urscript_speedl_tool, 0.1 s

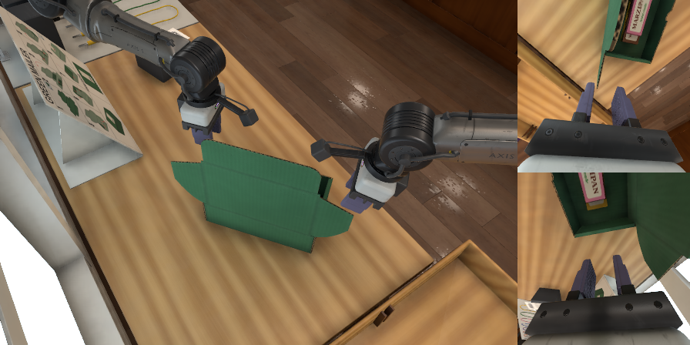R -91 646 579, 2 100 -1, -32 0 -95, 30. L 181 606 405, -21 97 8, 33 -1 95, 30. Base. Camera 858, 2 80 60, 100 -2 0

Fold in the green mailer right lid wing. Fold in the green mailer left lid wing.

speedl(in_tool([-0.069, 0.203, -0.118, 0.01, 0.58, 0.00]), a=5) # right
rq_move(173) # right
speedl(in_tool([0.005, -0.018, 0.058, -0.01, 0.08, -0.01]), a=5) # left
rq_move(173) # left
set_base([0.000, 0.000, 0.00])
